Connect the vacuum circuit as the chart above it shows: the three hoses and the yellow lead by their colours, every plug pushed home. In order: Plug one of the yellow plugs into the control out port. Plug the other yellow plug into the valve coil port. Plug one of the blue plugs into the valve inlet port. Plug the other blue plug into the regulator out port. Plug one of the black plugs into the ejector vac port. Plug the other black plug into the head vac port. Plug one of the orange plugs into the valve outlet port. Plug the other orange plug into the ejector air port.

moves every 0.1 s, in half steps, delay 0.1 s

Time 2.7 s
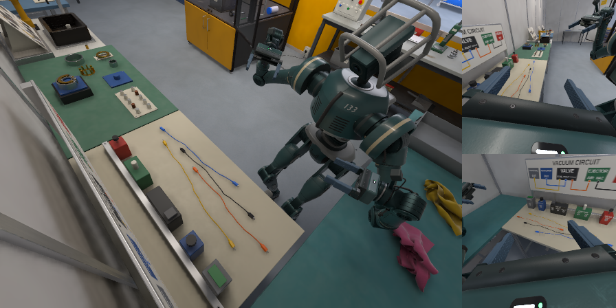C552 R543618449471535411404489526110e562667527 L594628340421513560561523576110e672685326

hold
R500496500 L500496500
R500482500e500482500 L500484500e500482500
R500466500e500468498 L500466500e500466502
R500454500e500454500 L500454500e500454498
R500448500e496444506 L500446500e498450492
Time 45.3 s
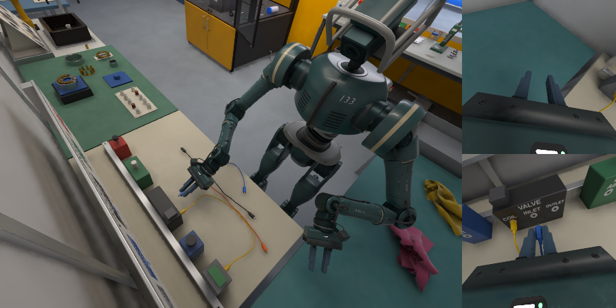C552 R471699344436558449437500578015e521668446 L589680275489557419401500514031e669664321

R488512494
R496504500
hold
hold
hold
R494500494
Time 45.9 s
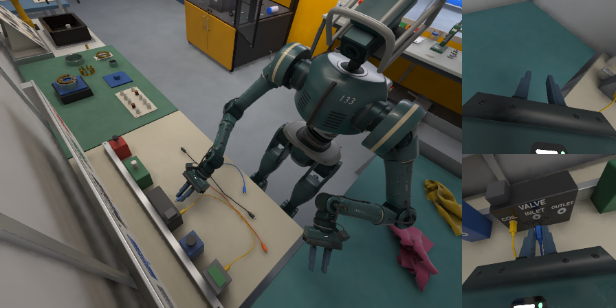C552 R469702341440558445433500574015e520666445 L589680275489557419401500514031e669664321

R488498490498498498500
R488498488
R490500492500500500500
R494500492e506502488
R494500494
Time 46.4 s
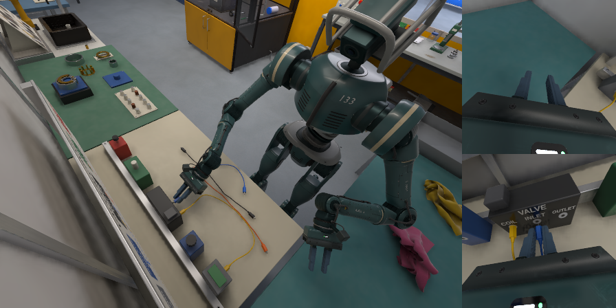C552 R467702339440558444432501573015e518665442 L589680275489557419401500514031e669664321

R494500496
R494498496
hold
hold
R494500496
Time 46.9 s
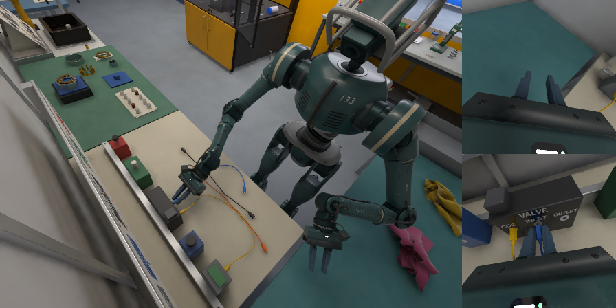C552 R466702338440558444432500573015e519665441 L590680275489557419401500514031e669664321

R492500494
R490500492
R488500490
R486500488
R484500488
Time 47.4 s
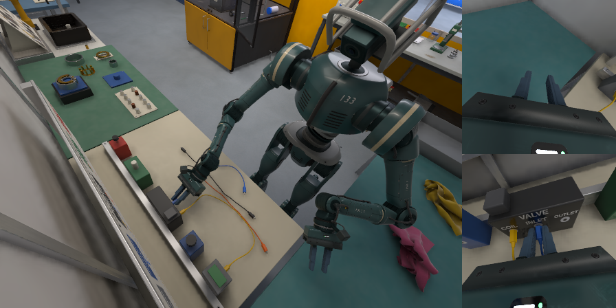C552 R465702338440558445432500573015e519665440 L590680275489557419401500514031e669664321

R486500488
R492500494
R496500498
R500500502
R502500502
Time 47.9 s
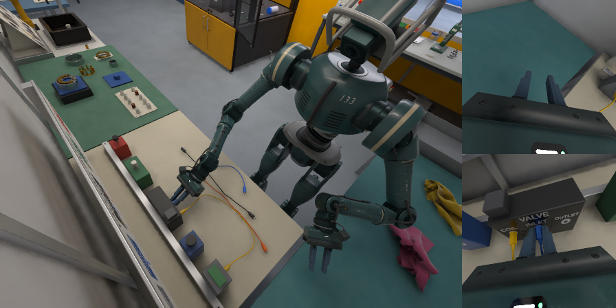C552 R464702337440558444432500573015e518664439 L589680275489557419401500514031e669664321

hold
hold
R502500502500500500516
hold
hold
hold
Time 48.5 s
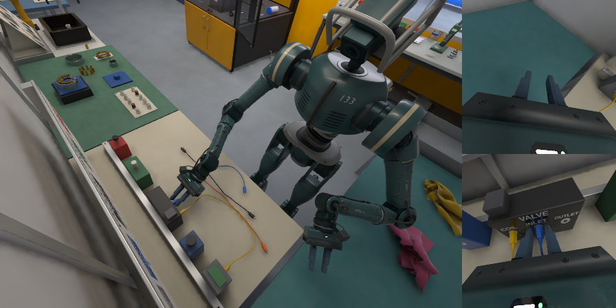C552 R465702337440558444432500573029e519665440 L589680275489557419401500514031e669664321

hold
hold
R504484502 L506506512502498500500
R508466508 L513512526504496500500
R512446522500502500500 L519518548506494500500
R515436540500508500500 L527524565508492500500
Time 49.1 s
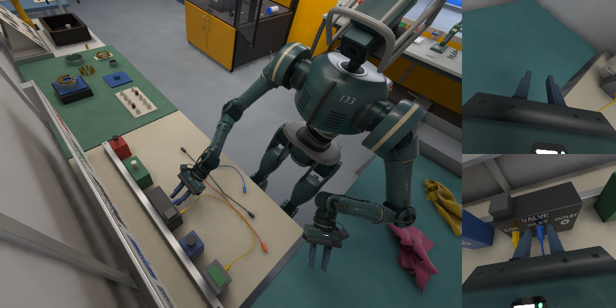C552 R465699338440557444432500573031e518664441 L591682278490558419401500512031e670664322

R513446566500516500500 L532530575508490500500
R508464590500524500500e511510558 L534532581508488500497
R502476608500532500500e519512564 L534532581510488500500
R499484616500536500500e519508566 L534530579510488500500
R497488620500536500500e519504566 L532530577508490500500e513518558
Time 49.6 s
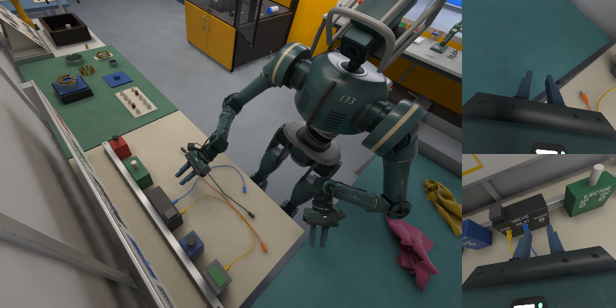C552 R468686357432558455446501584031e519665455 L599690298497565424400499503028e674668333

R499492620500536500500 L528528571508490500500e514522576
R499490622500538500500 L521522556508492500500e512518576
R499490620502538500500 L515514536e509510560
R499490616502536500500 L506506516502498500500e505504534
R500490606500532500500 L502502504
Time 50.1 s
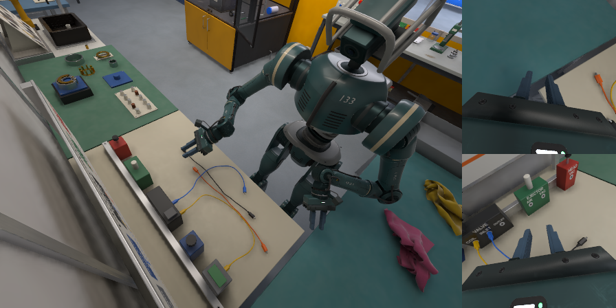C552 R468683390421558480476500597031e524665473 L606696315503569428400499496028e678673350

R500492582500526500500
R499496554500518500500
R499498528
hold
hold
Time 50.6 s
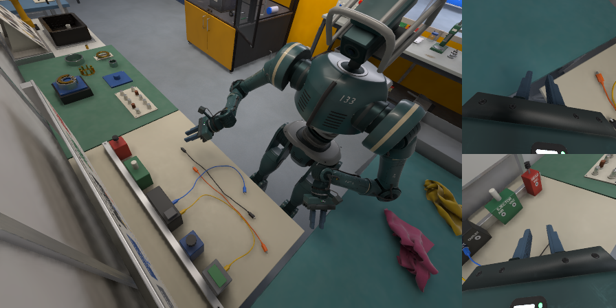C552 R468681408418558496495501600031e527662483 L606696315503570428400500495028e678673351

hold
B500499500
B501496500
B501492500
B502488500
B503485500
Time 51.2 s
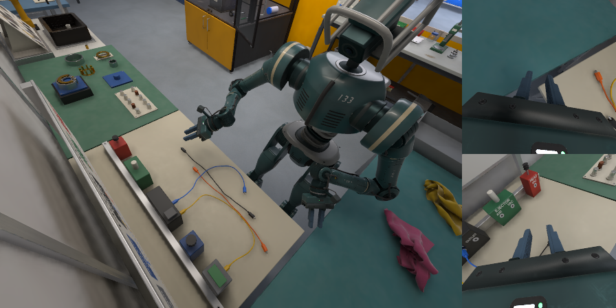C552 R466681410418558496495500600031e526662484 L604697316503570428400500495028e677673352

B504481500
R500502500 B504478500
B504474500
B505472500
B505469500
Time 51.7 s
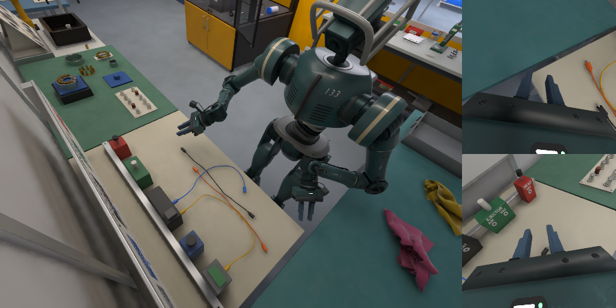C552 R456681417418558496495500600031e517662491 L595696324503570428400500495028e668673359

B506467500
B506465500
B506464500
B506462500
B507462500
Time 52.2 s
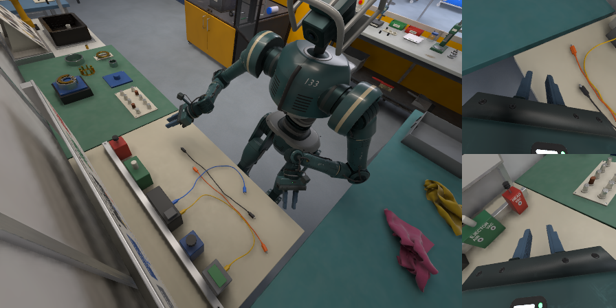C552 R441681429418558496495500600031e502662502 L580696335503570428400500495028e653673371

B507462501
B507462501
B507462500
B506463500
B506465500
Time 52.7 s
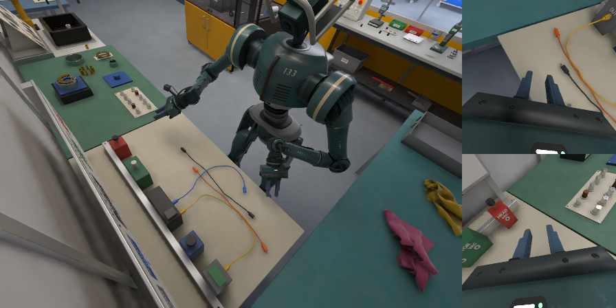C552 R424681442418558496495500600031e485662515 L563696348503570428400500495028e636673384

B506467500
B506469500
B505472500
B504474500
B504477500
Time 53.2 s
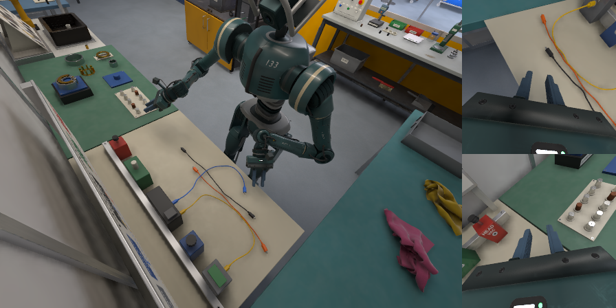C552 R411681452419558496495500600031e471662526 L549696359503570428400500495028e622673394

B503481500
B503485500
B502488500
B501492500
B501496500
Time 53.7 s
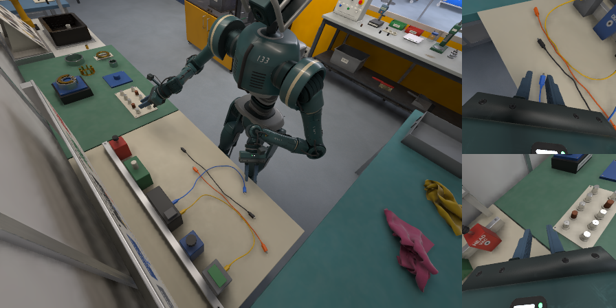C552 R404681458419558496495500600031e463662532 L542696364503570428400500495028e614673401

hold
hold
hold
hold
L494522494500502500500
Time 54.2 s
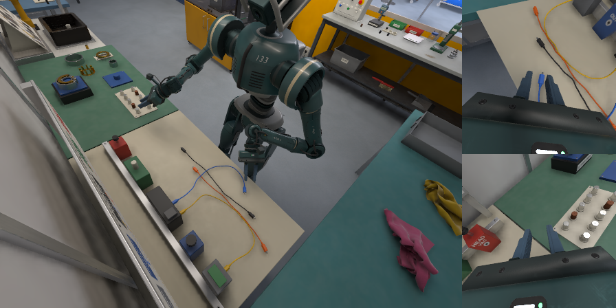C552 R403681458418558496495500600031e462662533 L542696365503570428400500495028e614673401

L486546488
L484554484500504500500
L486552486500504500500
L490542490
L494532492
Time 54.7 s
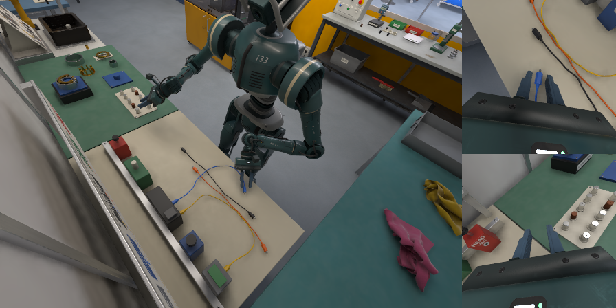C552 R403681458418558496495500600031e462662533 L538708361502569428400500498028e613673400

L498522494
L500516494
L500512496
L500514496
hold
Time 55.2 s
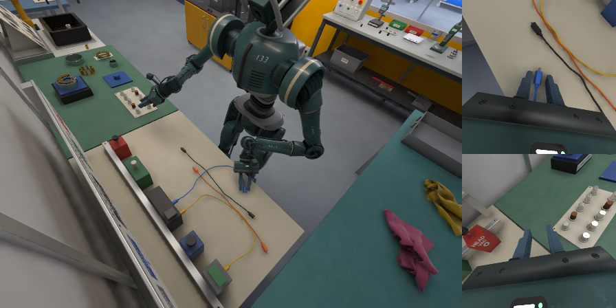C552 R403681458418558496495501600031e462662533 L538712361501569428400500498028e612673400

hold
L502508498
L504502500502500500473
L504500502
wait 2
L500498498500502498500
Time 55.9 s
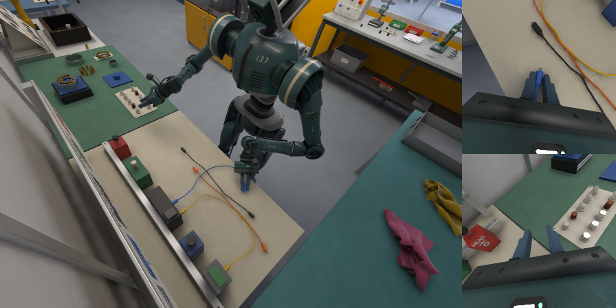C552 R403681458418558496495500600031e462662533 L538712361501569428400500498015e613673400

L496486494500506498500
L488470486500512500500
L477456468500522500500
L465450451500530500500
L453462433500532500500
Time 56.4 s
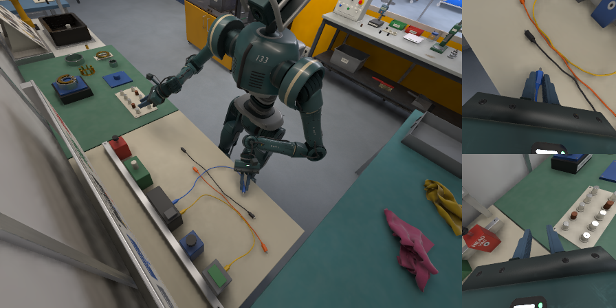C552 R403681458418558496495500600031e462662533 L536706357495569428400500507015e613672395

L444476421500532500500
L440486411502534500500
L438492407502534500500
L438496407500532502500
L438496409500532502500e475474445
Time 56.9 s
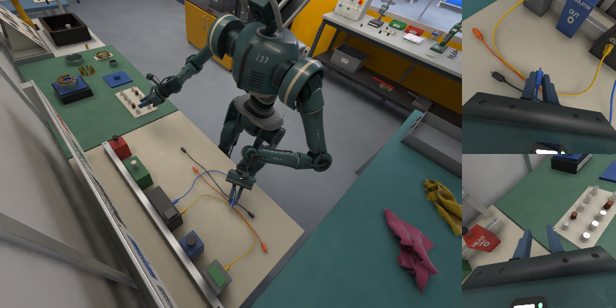C552 R403681458418558496495500600031e462662533 L521699335474570434407501537015e610665377

L440496413502534500500e471474449
L442500419502534500500
L449506433500534500500
L457510451500532500500
L469510471500526500500
